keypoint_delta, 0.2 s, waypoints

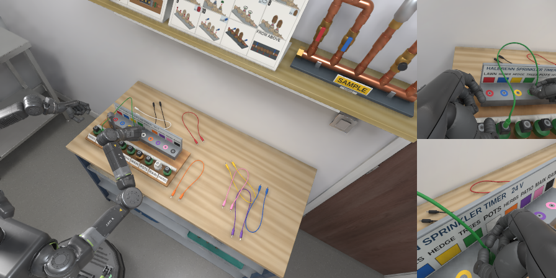R -282 1102 784, -7 73 68, 99 0 10, 0, tips 22 37 106, 19 55 105, 6 43 64, -10 41 58, -21 40 52. L -505 1002 762, 66 72 -23, -32 0 -95, 14, tips 17 -27 107, 18 -68 108, 6 -43 75, -10 -40 66, -22 -39 59. Base. Camera 2035, 9 83 56, 99 -10 0

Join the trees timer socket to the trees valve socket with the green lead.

R501515501500503497500503497t497515492i502488495m500501499r499501499l500501499 L501500501497500495500500504t500500500i500500500m500500500r500500500l500500499 B500500500
